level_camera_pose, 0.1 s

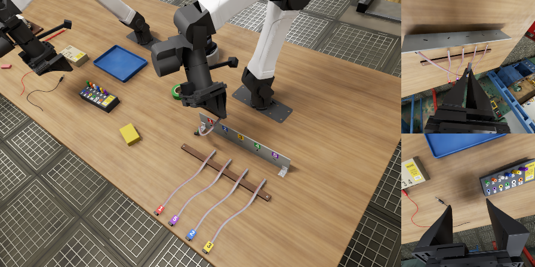R -571 604 787, 6 100 4, 72 -2 -70, 75. L -27 585 479, 12 84 -52, 66 -46 -60, 6. Camera 1584, -12 80 58, 99 14 0
R357651447506600504572498430075 L493646370512584448566454440006

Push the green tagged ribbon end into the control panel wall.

L495649365525580446564444446000
